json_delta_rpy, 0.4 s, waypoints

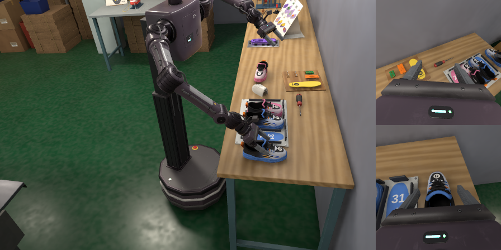R 642 -249 78, 74 19 -64, 26 -97 0, 96. L 488 355 340, 79 -21 -57, -26 -97 0, 82. Base. Camera 969 -1314 1061, -47 65 -60, 85 51 -12

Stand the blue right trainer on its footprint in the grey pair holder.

{"right": {"position": {"x": 13.4, "y": 3.2, "z": -31.8}, "rotation": {"roll": -0.1, "pitch": -0.1, "yaw": -0.1}}, "left": {"position": {"x": -0.2, "y": 0.0, "z": 0.1}}, "base": {"forward": -0.1, "left": 0.1, "turn_left": 0.0}}
